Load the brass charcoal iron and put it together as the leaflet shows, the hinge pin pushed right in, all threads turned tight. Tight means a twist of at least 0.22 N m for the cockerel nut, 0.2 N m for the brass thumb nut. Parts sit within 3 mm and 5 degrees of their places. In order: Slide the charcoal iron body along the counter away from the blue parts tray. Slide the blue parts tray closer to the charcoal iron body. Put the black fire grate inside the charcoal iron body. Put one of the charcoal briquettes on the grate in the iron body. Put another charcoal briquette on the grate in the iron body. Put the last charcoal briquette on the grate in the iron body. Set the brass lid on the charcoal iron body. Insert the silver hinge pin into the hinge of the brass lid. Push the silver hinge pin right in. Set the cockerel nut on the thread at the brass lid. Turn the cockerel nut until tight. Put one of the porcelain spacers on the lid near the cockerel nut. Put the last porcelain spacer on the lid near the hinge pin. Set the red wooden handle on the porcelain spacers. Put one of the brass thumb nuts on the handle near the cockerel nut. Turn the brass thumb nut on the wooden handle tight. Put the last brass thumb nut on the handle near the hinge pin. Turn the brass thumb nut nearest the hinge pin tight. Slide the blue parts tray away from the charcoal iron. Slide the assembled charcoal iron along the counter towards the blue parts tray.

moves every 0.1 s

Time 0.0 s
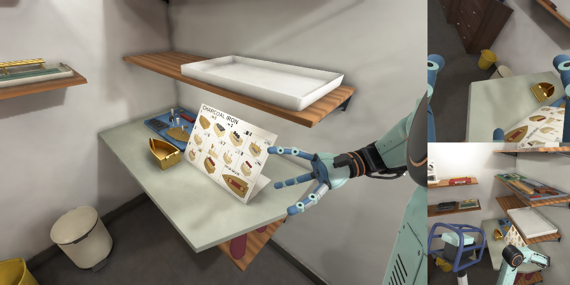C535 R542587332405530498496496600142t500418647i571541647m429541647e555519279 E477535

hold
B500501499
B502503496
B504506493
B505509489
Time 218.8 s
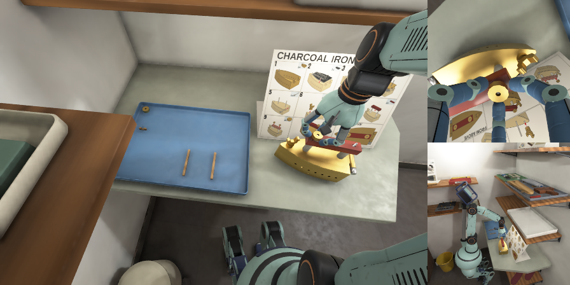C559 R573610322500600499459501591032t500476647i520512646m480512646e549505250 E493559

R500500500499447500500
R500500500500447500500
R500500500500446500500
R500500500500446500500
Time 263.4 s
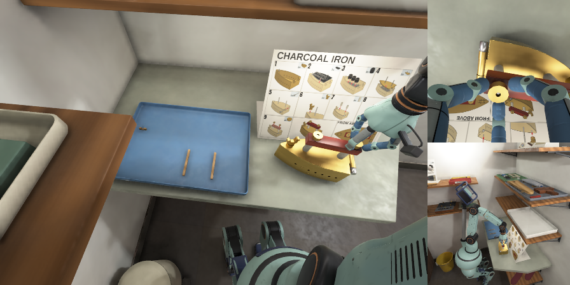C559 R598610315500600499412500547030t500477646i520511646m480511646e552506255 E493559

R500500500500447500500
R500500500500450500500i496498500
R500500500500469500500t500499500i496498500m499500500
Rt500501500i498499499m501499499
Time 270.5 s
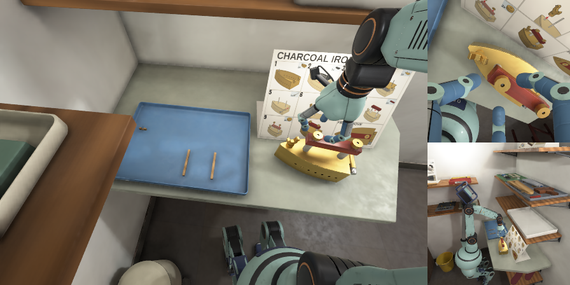C559 R568602322508599508600492497052t500466646i530517647m471517647e547504239 E493559

R471502502506469498500
R471503501506469497500
R470503500506468497500
R471504499506468497500
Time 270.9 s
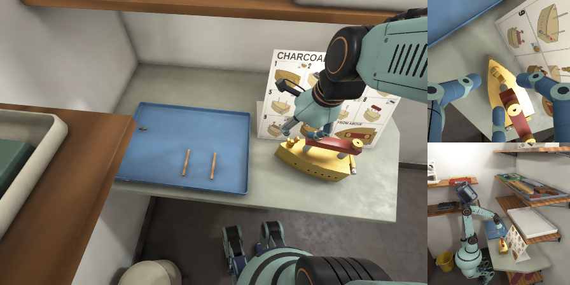C559 R557603323507598519592486538052t500466646i530517647m471517647e550504232 E493559

R471504499506468496500
R471505498505468495500
R471505497505468495500
R472505497505469495500
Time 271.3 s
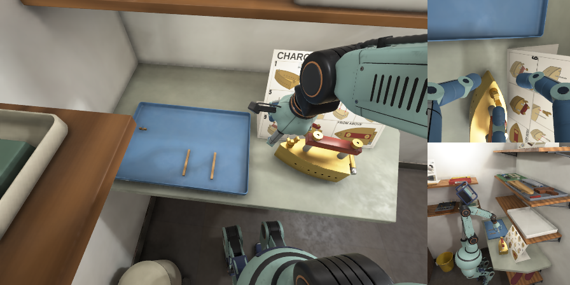C559 R542606322501595530556475579052t500466646i530517647m471517647e554504228 E493559

R472505496505469494500
R471506495505468493500
R472506495505469493500
R472507494504469493500
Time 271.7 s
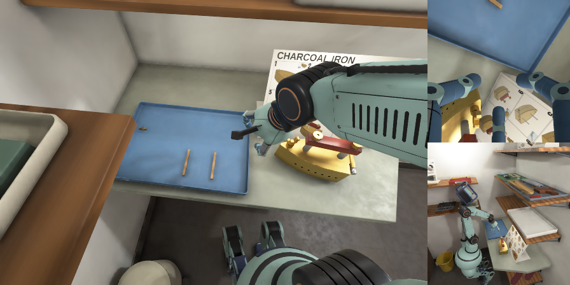C559 R530608321495593536511464593052t500466646i530517647m471517647e558504228 E493559

R473507493504469492500
R473507492504469492500
R473508492504469492500
R473509492503469491500
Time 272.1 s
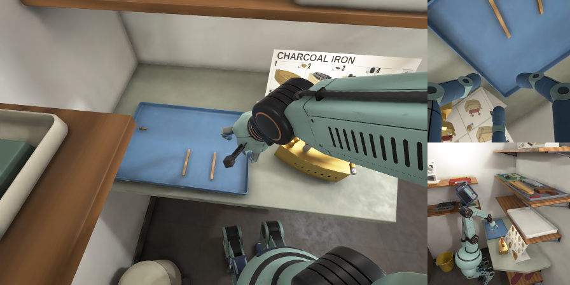C559 R518611318489592538462461584052t500466646i530517647m471517647e561505232 E493559

R474509492503469491500
R474509491503469491500
R474509490503470491500
R474509490502469490500
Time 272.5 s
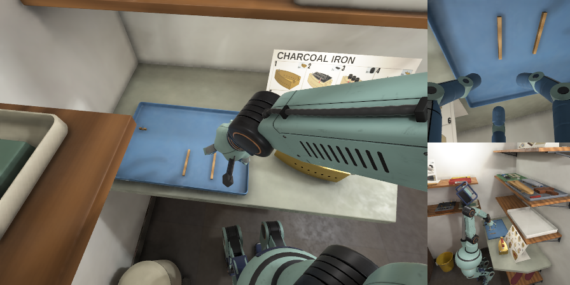C559 R506615314485592536423466555052t500466646i530517647m471517647e560505238 E493559

R475510490502469490500
R476510490502469491500
R476510490502469491500
R477510490501469491500
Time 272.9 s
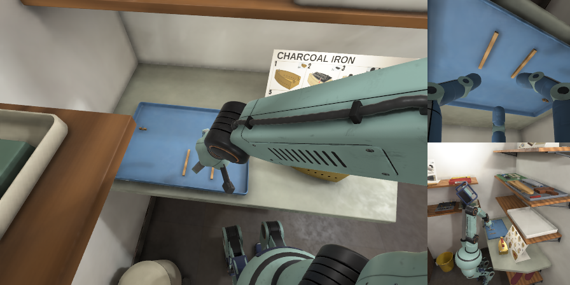C559 R495620309483593531403478511052t500466646i530517647m471517647e556505246 E493559

R477511490500469491500
R478511490500469491500
R478512490501468491500
R479512490500468492500
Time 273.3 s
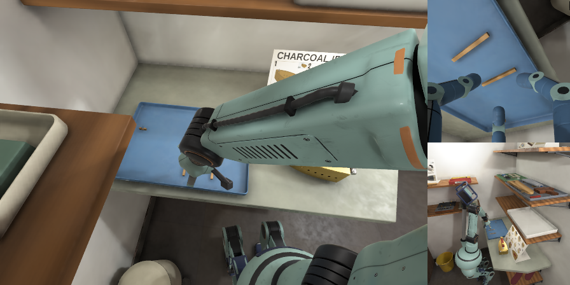C559 R485625304483596524407493464052t500466646i530517647m471517647e549506253 E493559

R480511490499468493500
R480512491499468493500
R481513491499468494500
R481513492499467494500
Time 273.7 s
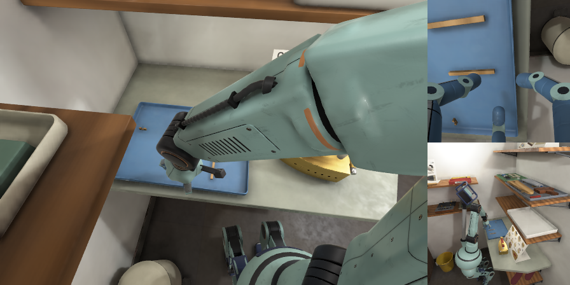C559 R477630300485598514435501424052t500466646i530517647m471517647e540508260 E493559

R484513493498468495500
R486512493498470496500
R489511495498474497500
R492509496498480498500
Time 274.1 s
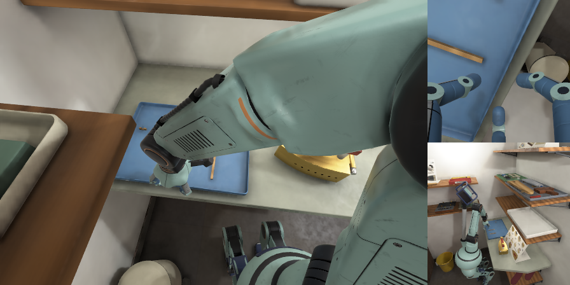C559 R470635297487599504474501403052t500466646i530517647m471517647e532511265 E493559

R496505498499487499500
R498502499500493500500
R499501500
hold
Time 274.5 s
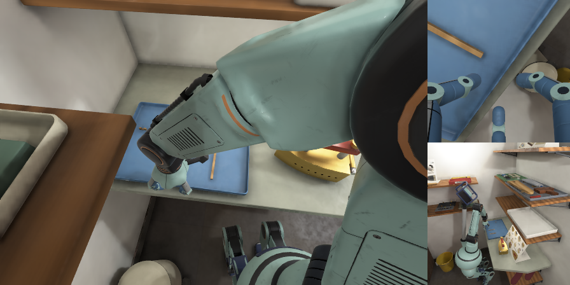C559 R469637296488599502487500401052t500466646i530517647m471517647e530512266 E493559

hold
hold
R502507501
R504515503
R503518503
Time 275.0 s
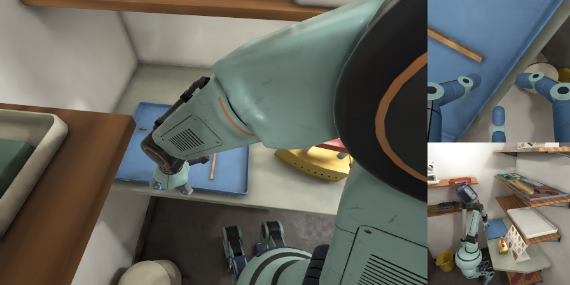C559 R470640297488599502487500401052t500466646i530517647m471517647e529513268 E493559

R501515503
R501509507
R502503513501500499500
R503500519
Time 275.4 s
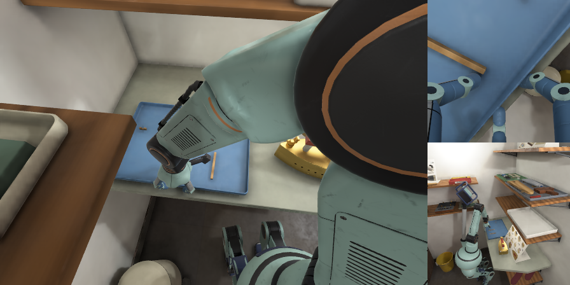C559 R471645300488599502487501401053t500466646i529519647m470519647e526515271 E493559

R503500524502500499500
R503500528504500498500i500498500m500498500
R503499531506500498500
R504499531507501497500i500497500m500497500
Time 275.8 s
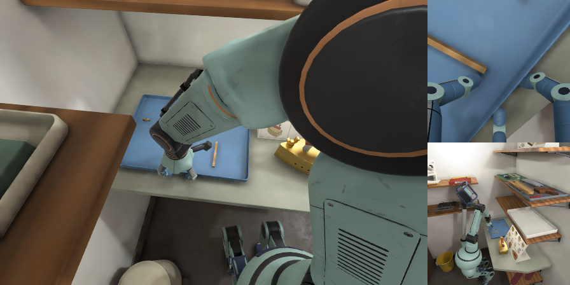C559 R472644310490599506487505401053t500466646i530519647m470518647e525517274 E493559

R504499532507501497500
R504499532508501497500
R504499531508501497500i499497499
R504499531508500497500
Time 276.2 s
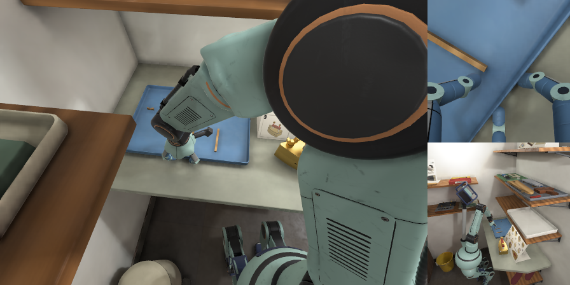C559 R474644326495598518487517402053t500466646i530517647m470517647e524519277 E493559

R503500531507500497500m501498499
R503500531507501497500
R504499532508501497500
R504499531508500497500m500498500
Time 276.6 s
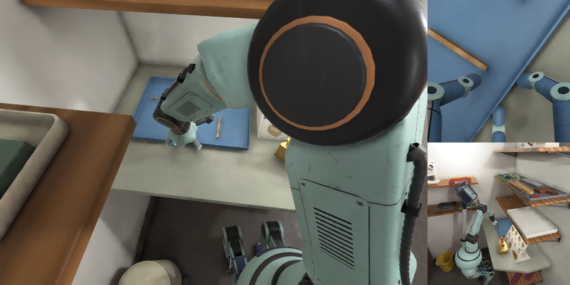C559 R476644340499596528487528405052t500466646i529516646m471517646e522522281 E493559

R504500530507500497500
R503500529507501497500
R503500525506501497500i500498500
R502499519505500498500
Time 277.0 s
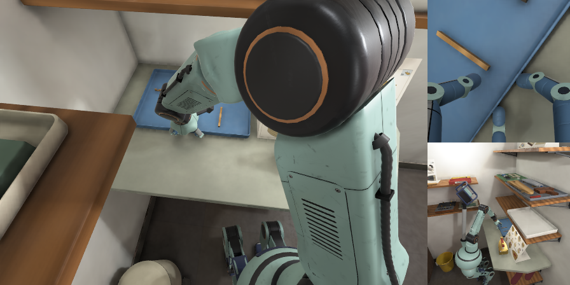C559 R477644351503593536488537408052t500466646i529517646m471517646e520526285 E493559

R502500514504500499500
R501500508
hold
hold
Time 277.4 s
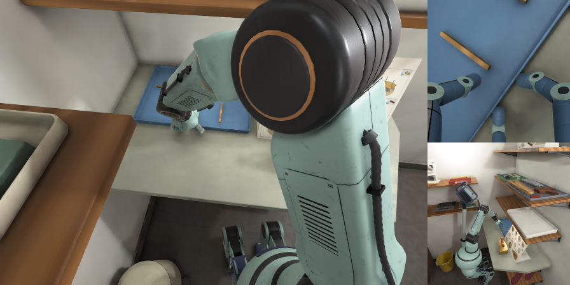C559 R478643356505591540488541409052t500466646i529516646m470517646e520527286 E493559

hold
R500490498
R501479497t500495500i504503500m496501500
R506475495501504503500i504504500m496503500
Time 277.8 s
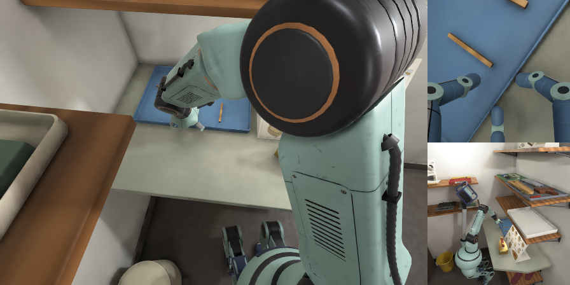C559 R478637355504591541487541410055t500464647i531517646m469516646e521524284 E493559

R513474493502509508500m496504500
R526474489502513513500
R539474485503517515500
R546475482502519516500
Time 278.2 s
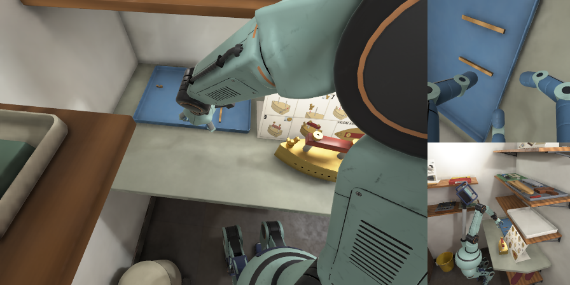C559 R491626350496589545460539417062t500461647i533519646m466519646e534515273 E493559

R549477481501518516500
R552479481500518514500
R552481481499518511500
R551482481497518508500
